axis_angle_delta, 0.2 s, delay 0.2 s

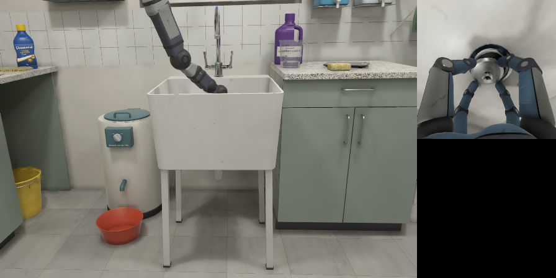R 332 12 568, 0 0 -100, 69 73 0, 58, tips 0 -36 146, 38 0 147, 0 38 147, -36 0 147. Base. Camera -567 -1347 1097, 50 81 -30, 85 -53 -2

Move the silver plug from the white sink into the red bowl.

position: 0.0 0.0 0.0; gripper: 3.5; thumb: 0.0 0.8 -0.2; index: -1.3 0.0 -0.4; middle: 0.0 -1.2 -0.3; ring: 1.0 0.1 -0.3
base: 0.0 0.0 0.0
